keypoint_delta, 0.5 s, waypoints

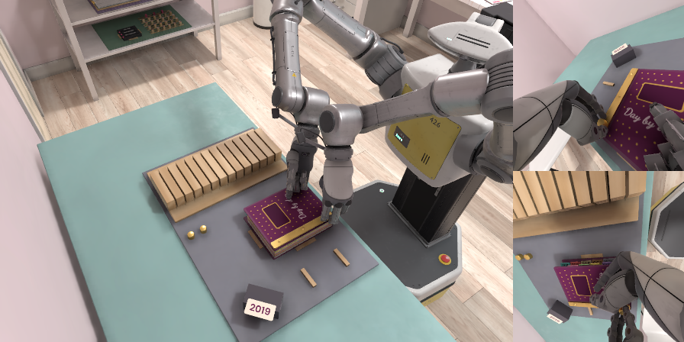R 89 769 617, -22 18 -96, 4 98 18, 0, tips 17 39 134, 17 63 135, 7 47 81, -11 43 71. L 179 785 562, 1 100 0, -2 0 100, 10, tips 16 -35 134, 26 -61 135, 7 -60 135, -11 -44 63. Base. Camera 853, 0 75 67, 100 -1 0

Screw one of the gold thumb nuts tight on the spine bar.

R500504500499494499499503500t500500500i500500500m499503504r500500500 L499500501517499480480500522t500490497i499504498m500504498r500497497 B500500500
